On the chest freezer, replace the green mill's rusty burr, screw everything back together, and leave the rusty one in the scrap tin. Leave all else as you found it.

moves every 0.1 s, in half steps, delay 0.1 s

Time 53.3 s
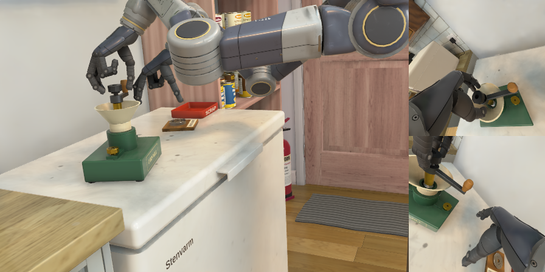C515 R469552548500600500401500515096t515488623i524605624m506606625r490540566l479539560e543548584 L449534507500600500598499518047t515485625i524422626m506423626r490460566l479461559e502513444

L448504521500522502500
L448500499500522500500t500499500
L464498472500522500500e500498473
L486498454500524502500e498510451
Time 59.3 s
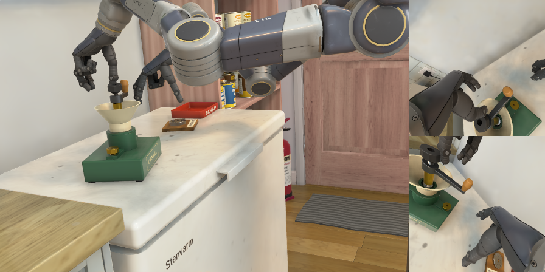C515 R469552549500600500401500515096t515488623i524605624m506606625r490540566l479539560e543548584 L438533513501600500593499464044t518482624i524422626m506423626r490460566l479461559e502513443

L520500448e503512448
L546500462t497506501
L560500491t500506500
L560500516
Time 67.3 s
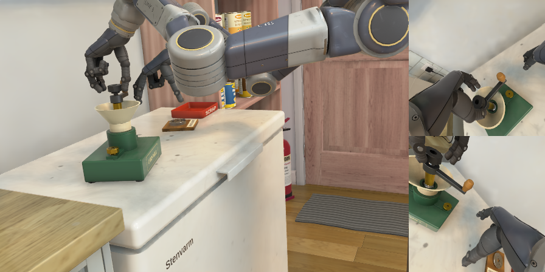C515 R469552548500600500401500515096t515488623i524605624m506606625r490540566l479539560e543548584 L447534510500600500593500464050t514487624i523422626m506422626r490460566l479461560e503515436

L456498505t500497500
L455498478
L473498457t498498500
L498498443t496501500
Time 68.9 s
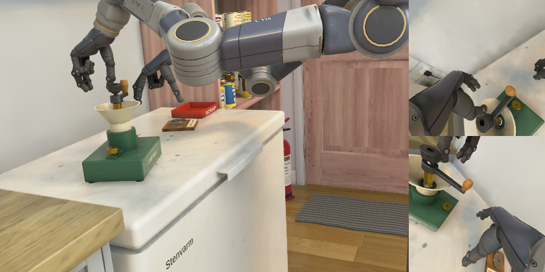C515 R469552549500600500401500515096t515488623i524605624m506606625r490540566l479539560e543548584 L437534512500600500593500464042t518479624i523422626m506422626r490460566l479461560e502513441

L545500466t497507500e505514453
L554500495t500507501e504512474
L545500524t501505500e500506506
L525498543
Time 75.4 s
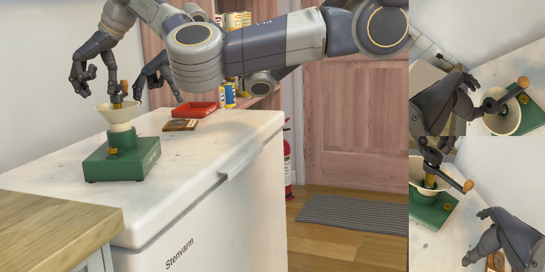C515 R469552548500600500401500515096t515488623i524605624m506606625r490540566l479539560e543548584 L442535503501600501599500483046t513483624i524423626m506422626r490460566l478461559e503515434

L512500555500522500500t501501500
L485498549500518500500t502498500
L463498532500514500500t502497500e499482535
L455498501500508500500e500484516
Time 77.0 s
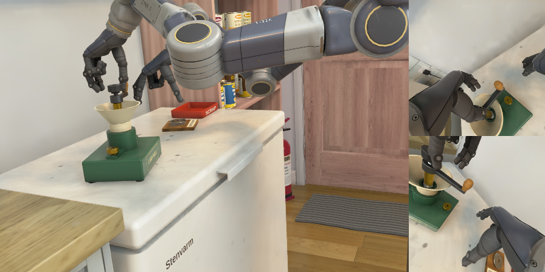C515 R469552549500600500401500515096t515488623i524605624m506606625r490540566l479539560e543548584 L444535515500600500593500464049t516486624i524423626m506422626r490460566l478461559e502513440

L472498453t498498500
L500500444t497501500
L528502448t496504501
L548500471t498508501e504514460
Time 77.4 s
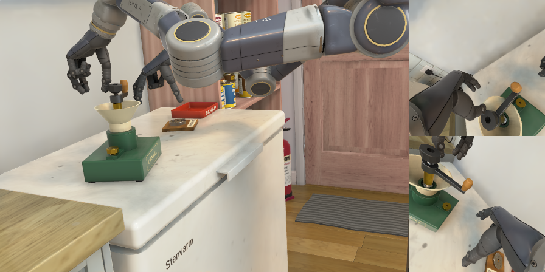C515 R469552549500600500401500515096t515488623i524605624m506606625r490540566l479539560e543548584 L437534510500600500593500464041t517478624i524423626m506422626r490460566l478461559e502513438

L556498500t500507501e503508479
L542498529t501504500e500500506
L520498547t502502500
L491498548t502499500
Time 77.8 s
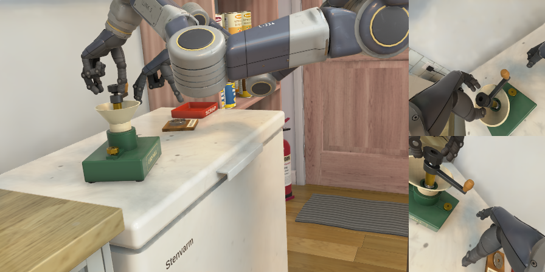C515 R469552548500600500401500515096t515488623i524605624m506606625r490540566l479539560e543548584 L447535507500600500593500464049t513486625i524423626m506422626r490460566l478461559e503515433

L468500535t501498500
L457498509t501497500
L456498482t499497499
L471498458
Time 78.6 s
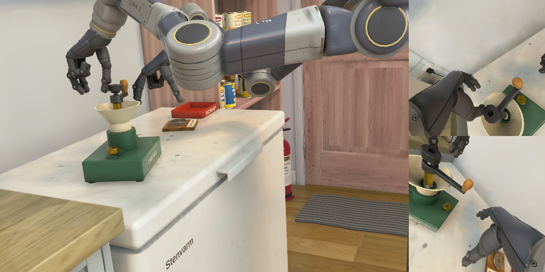C515 R469552548500600500401500515096t515488623i524605624m506606625r490540566l479539560e543548584 L438534506500600500593500464043t514480624i524423626m506422626r490460566l478461559e502514435

L548498525t502503501
L523500544
L496500550t502499500
L472498536t501498500
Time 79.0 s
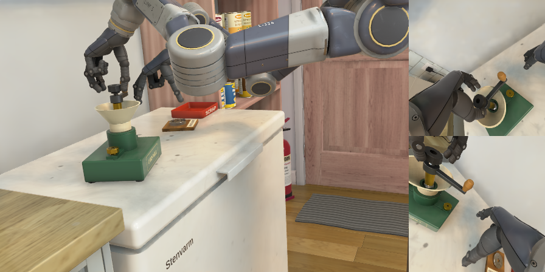C515 R469552548500600500401500515096t515488623i524605624m506606625r490540566l479539560e543548584 L447534510500600500593500464049t514486625i524423626m506422626r490460566l478461559e503515435

L456498513
L455498486t500498500
L467498461
L491498449t498500499e501502463
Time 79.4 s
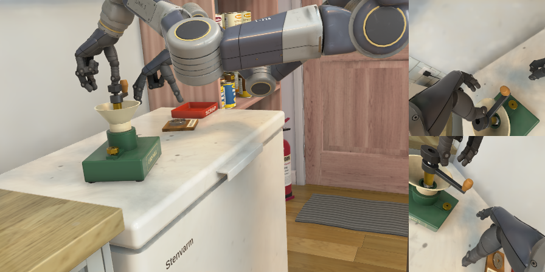C515 R469552549500600500401500515096t515488623i524605624m506606625r490540566l479539560e543548584 L439534514500600500593500464046t517483625i524423626m506422626r490460566l478461559e502512442

L519500446t497503500
L542502463t497506500
L555500490t499507500
L549498521t501505500
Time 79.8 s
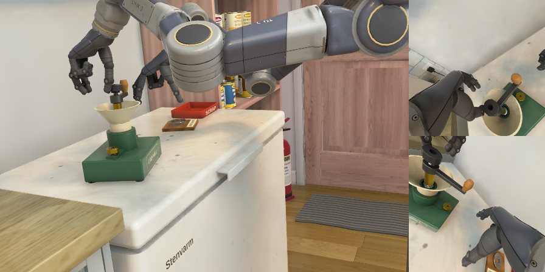C515 R469552548500600500401500515096t515488623i524605624m506606625r490540566l479539560e543548584 L441534504500600500593500464045t513482624i524423626m506422626r490460566l478461559e503514433

L529498542
L502498549t502500500
L475498541t501498500
L459498518
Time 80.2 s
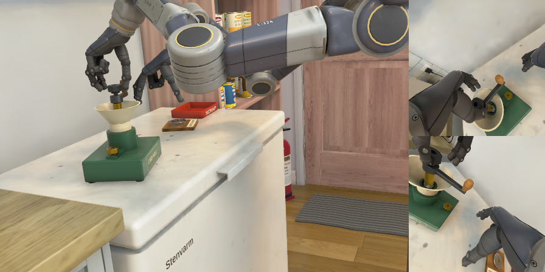C515 R469552549500600500401500515096t515488623i524605624m506606625r490540566l479539560e543548584 L447534512500600500593500464050t514487624i524423626m506422626r490460566l478461559e502515437

L452498491t500497501
L465498466e499490488
L487500448t497499500
L515500445
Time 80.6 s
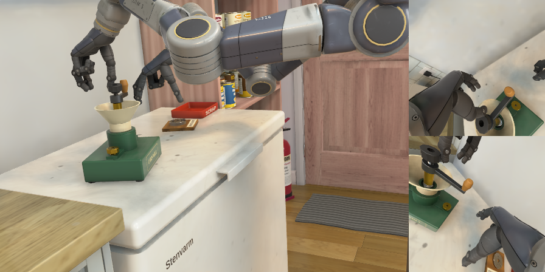C515 R469552549500600500401500515096t515488623i524605624m506606625r490540566l479539560e543548584 L438534513500600500593500464044t517481625i524423626m506422626r490460566l478461559e502512441

L541500459t497505500
L556500486t500506500
L563500513t501505500
L546502517t501502500
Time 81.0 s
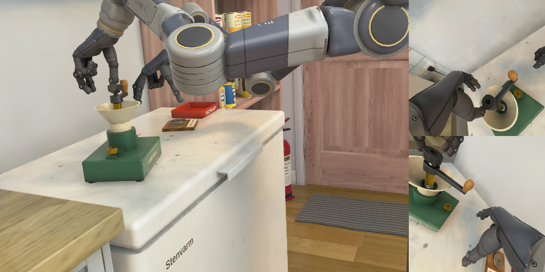C515 R469552548500600500401500515096t515488623i524605624m506606625r490540566l479539560e543548584 L444534504500600501593500464046t513483624i524423626m506422626r490460566l478461559e503515432

L518500508t501499500
hold
hold
L502500500500538500500t501498500i500502500m501502500
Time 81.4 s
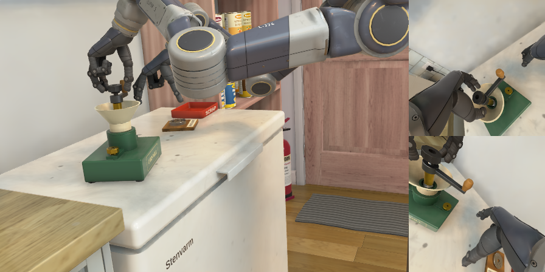C515 R469552549500600500401500515096t515488623i524605624m506606625r490540566l479539560e543548584 L450534507500600500593500464047t514485624i524423626m506422626r490460566l478461559e503516432

L502500500500574500500t501495500i500506500m501506500
L501500498500586500500e503508487
L501498498502580500500t500495500i500506500m500506500
L501498498502550501500t500496500i500506500m500506500
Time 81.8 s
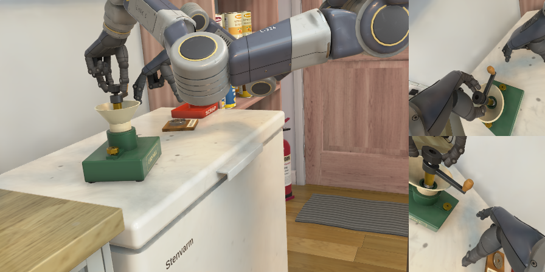C515 R469552548500600500401500515096t515488623i524605624m506606625r490540566l479539560e543548584 L450534507501600500569499427039t515481624i524427626m507427626r490460566l478461559e504518429

L502500500500518502500t500496500i500506500m500506500
Lt500496500i500507500m500506500
L504498499500494500500t500496500i500507500m500506500
L504498499500456500500t500497499i500503499m500503499e502518508
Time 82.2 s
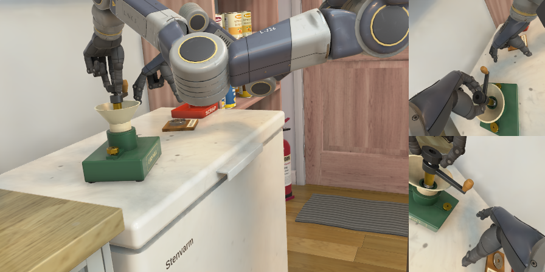C515 R469552548500600500401500515096t515488623i524605624m506606625r490540566l479539560e543548584 L449534507500600500551500414029t515477625i524434626m507433626r490460566l478461559e504519430

L504500499500416498500t501489497i499505498m499505497r500500498l501500499
L504500499500398500500t502481495i498509497m499509496r500500497l501500497
L504498499498394500500t502480495i498510497m499510496e492474535
L504498499498392500500t502480495i498511497m500511496r500500497l501500497e491462554
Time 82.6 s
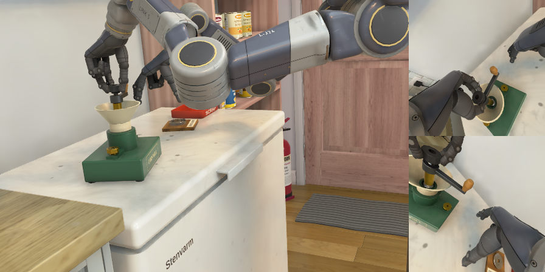C515 R469552548500600500401500515096t515488623i524605624m506606625r490540566l479539560e543548584 L449535507501600500587500450026t515475624i524435626m506434625r490460565l479461558e504520432

L502498500498396500500t502481495r500500497
L502496500500430502500l501499498
Lr500500497l500500498
L503498497
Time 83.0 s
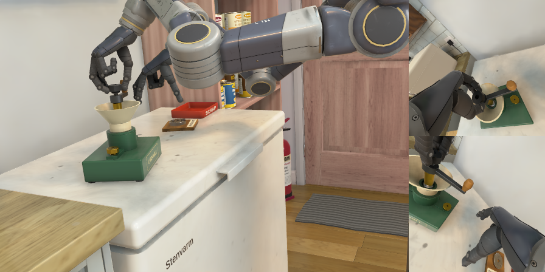C515 R469552549500600500401500515096t515488623i524605624m506606625r490540566l479539560e543548584 L449534507501600501599499514025t515474624i524435626m506434626r490460562l479460555e502514443

L503498497498500500500r500499497l500500498
hold
Lt501485496i499509497m499509497
Lt500494499i500503499m500503499r500501500
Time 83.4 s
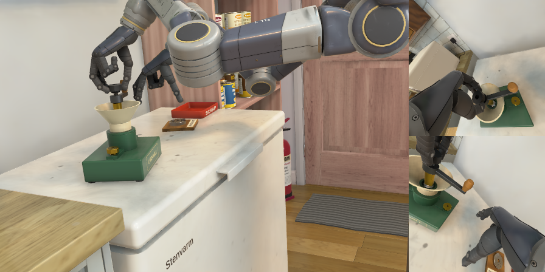C515 R469552548500600500401500515096t515488623i524605624m506606625r490540566l479539560e543548584 L449534507500600500598500519025t515474624i524435626m507434625r490459558l479460553e502514444

Lt500501500i500499500m500499500r500501501l500500501
Lt500502500i500498500m500498500
Lt500503500i499497500m500497500r500500501
Lt500504500i499496500m500496500
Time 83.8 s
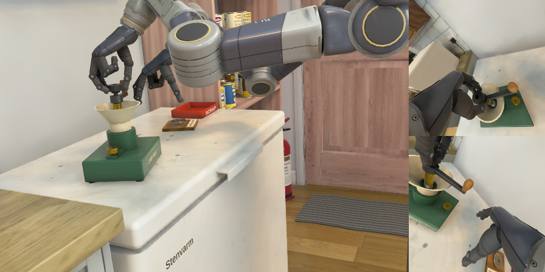C515 R469552548500600500401500515096t515488623i524605624m506606625r490540566l479539560e543548584 L449534507500600500598500519029t515476624i524433626m506432626r490460559l478460553e502514444

Lt500509500i500488500m500490500r500500502l501501502
Lt500506500i500490500l500501504
Li500494499m500495499r500499504
Lr500499504l500500503
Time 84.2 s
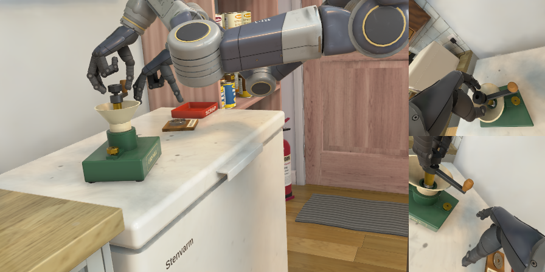C515 R469552549500600500401500515096t515488623i524605624m506606625r490540566l479539560e543548584 L449534507500600500598500519042t515482624i524425626m506425626r490460560l479461555e502514444

hold
Lr500500502l501500502
Lr500500502
L504500499
L502500501
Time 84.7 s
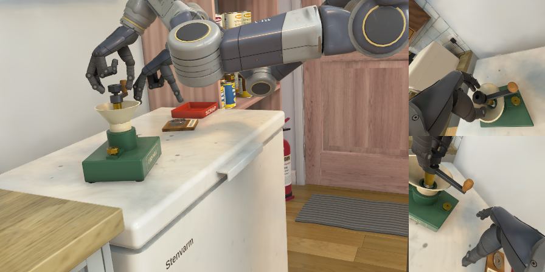C515 R469552549500600500401500515096t515488623i524605624m506606625r490540566l479539560e543548584 L449534507500600500598500519047t515484624i523422625m506423625r490460566l479461559e502514444

L481502515500508500500e500490515
L456506530500518500500e500484525
L447504519500522500500
L448500499500524500500
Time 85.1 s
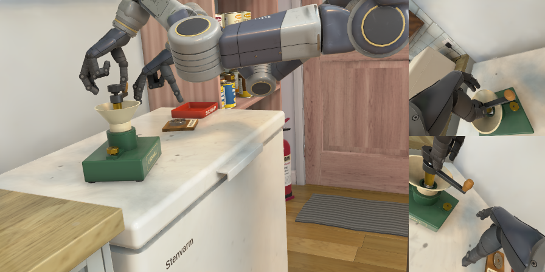C515 R469552548500600500401500515096t515488623i524605624m506606625r490540566l479539560e543548584 L443535511500600500599500510047t515484624i523422625m506423625r490460566l479461559e502512447

L465498474500524500500
L486498454500522502500t498499500
L516500451500522502500t496501500
L542502463502524500500t494506500
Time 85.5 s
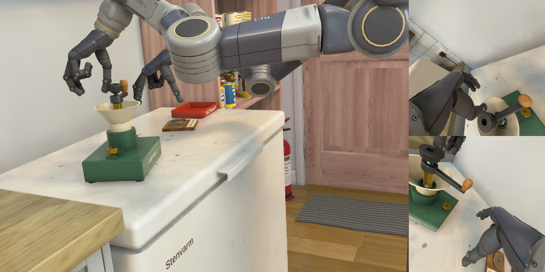C515 R469552549500600500401500515096t515488623i524605624m506606625r490540566l479539560e543548584 L436535506500600499600500494040t518477624i523422625m506423625r490460566l479461559e502512443

L556502494502524500500t497509501
L553498524500524500500t499507500
L533498548498524500500t501502500e499496513
L506500558500522500500t502500500
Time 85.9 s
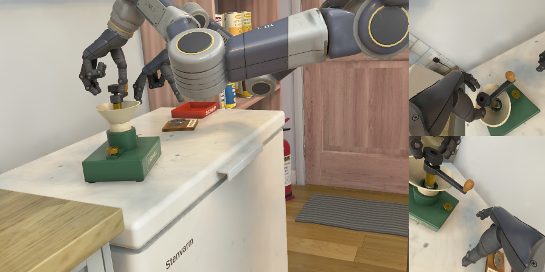C515 R469552548500600500401500515096t515488623i524605624m506606625r490540566l479539560e543548584 L447535506500600500597500476049t513486624i523422625m506423625r490460566l479461559e503517435

L480500544500518500500t502498500
L461498524500514500500
L455496495t500497500
L461498468
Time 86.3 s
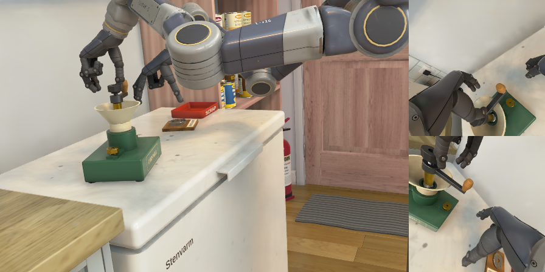C515 R469552549500600500401500515096t515488623i524605624m506606625r490540566l479539560e543548584 L441535515500600499593499464047t516485624i523422625m506423625r490460566l479461559e502514442

L483500449
L508500440t495503500
L535502452t494508500
L554502478t497511501e505516462
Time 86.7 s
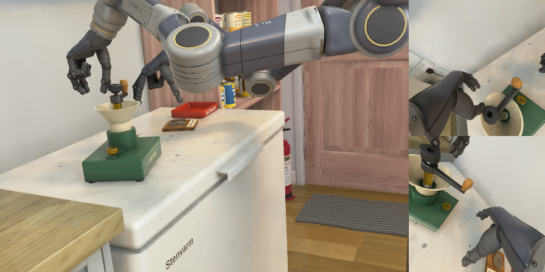C515 R469552549500600500401500515096t515488623i524605624m506606625r490540566l479539560e543548584 L438535506500600499593499464040t514478624i523422625m506423625r490460566l479461559e502515437

L552498512t500508500
L538498538t501504500
L508500549t502500500
L483500546t502497500
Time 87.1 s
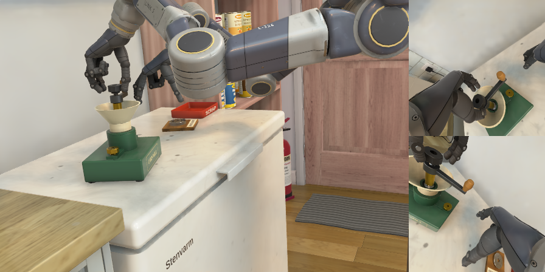C515 R469552548500600500401500515096t515488623i524605624m506606625r490540566l479539560e543548584 L448535510500600500593500464050t513487624i523422625m506423625r490460566l479461559e503517434

L463498524
L452498500
L462498472t499498500
L477498450
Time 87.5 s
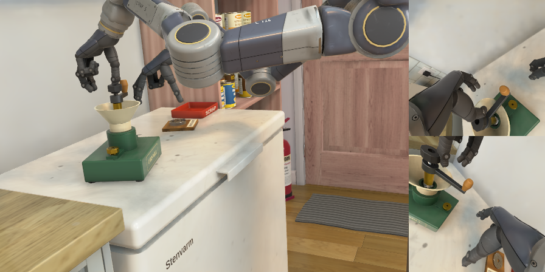C515 R469552549500600500401500515096t515488623i524605624m506606625r490540566l479539560e543548584 L439535514500600499593499464046t517483624i523422625m506423625r490460566l479461559e502514443

L504500441
L532502449t496507501e505516445
L552500477t499509501
L555498507t500507501
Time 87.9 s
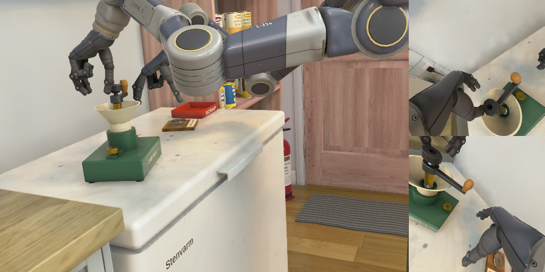C515 R469552548500600500401500515096t515488623i524605624m506606625r490540566l479539560e543548584 L441535504500600500593500464045t513482624i523422625m506423625r490460566l479461559e503515435

L537498534t501503500
L515500550t502500500
L486500545t502498500
L464498530
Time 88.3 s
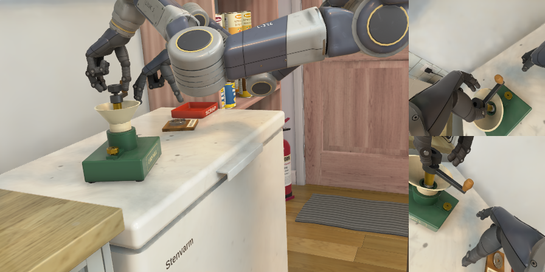C515 R469552549500600500401500515096t515488623i524605624m506606625r490540566l479539560e543548584 L447535512500600500593500464049t515486625i523422625m506423625r490460566l479461559e503516437

L455496503
L457498478
L477498456t497499499
L500500442e501508454
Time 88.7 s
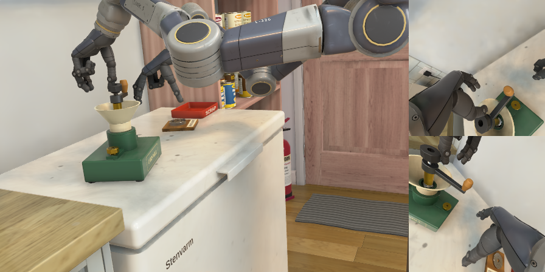C515 R469552549500600500401500515096t515488623i524605624m506606625r490540566l479539560e543548584 L438534514500600500593499464045t519482625i523422625m506423625r490460566l479461559e502513443

L529500450t495506500e503514448
L550500471t497509501e506520457
L554498503t500507500e502512485
L543498531t501503500
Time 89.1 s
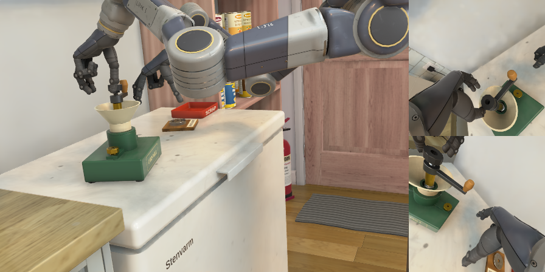C515 R469552548500600500401500515096t515488623i524605624m506606625r490540566l479539560e543548584 L444534504500600500593500464047t513484624i523422625m506423625r490460566l479461559e503516433

L518500547t502500500
L491500548t502498500
L468498531
L455498509
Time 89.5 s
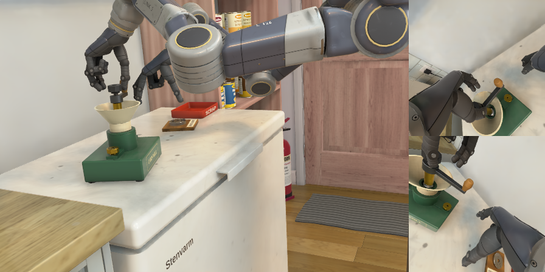C515 R469552549500600500401500515096t515488623i524605624m506606625r490540566l479539560e543548584 L445534514500600499593500464048t515486624i523422625m506423625r490460566l479461559e502515439

L456498482t499498500
L469498458
L497498445t497501501
L524500447e505516445
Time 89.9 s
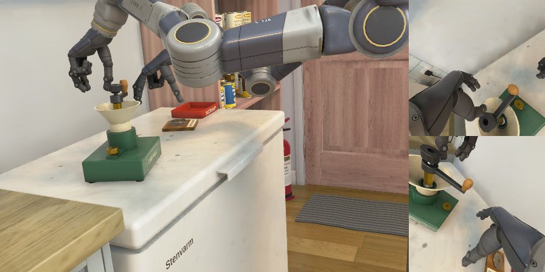C515 R469552549500600500401500515096t515488623i524605624m506606625r490540566l479539560e543548584 L437534510500600499593500464042t517479624i523422625m506423625r490460566l479461559e502513442

L548500469t498507501e504514458
L557500496t500506500e504512474
L544498526t501504500
L524498546t502501500
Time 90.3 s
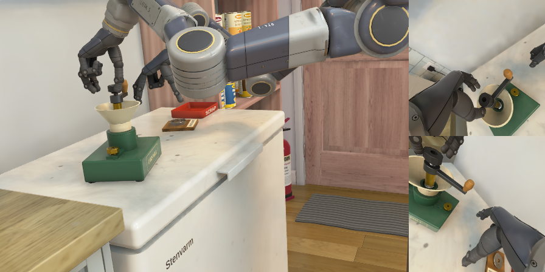C515 R469552548500600500401500515096t515488623i524605624m506606625r490540566l479539560e543548584 L446534505500600500593500464047t513485625i523422625m506423625r490460566l479461559e503516432

L496498549t502499500
L470498536
L457498511
L455498486t499498499
